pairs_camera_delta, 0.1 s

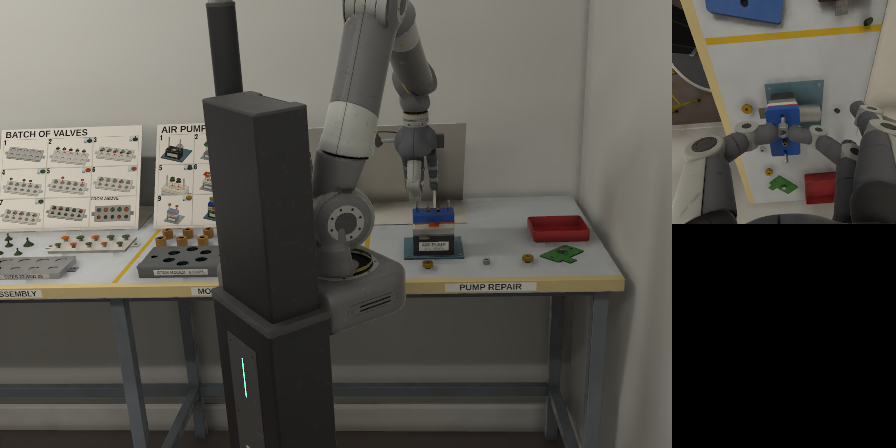R 193 -66 1869, 6 93 36, 21 -36 91, 11, tips 0 -19 157, 30 95 176, 0 14 159, -30 98 175. Base. Camera 1521, -5 -94 -33

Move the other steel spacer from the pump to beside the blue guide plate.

position x=-4 y=-2 z=-2 rotation rx=+0.5 ry=-0.5 rz=-0.2 grip=-11 thumb thumb_x=+0 thumb_y=+5 thumb_z=-3 index index_x=+0 index_y=+0 index_z=+0 middle middle_x=+0 middle_y=-9 middle_z=-4 ring ring_x=+0 ring_y=-3 ring_z=+0 | base forward=+0 left=+0 turn_left=+0.0
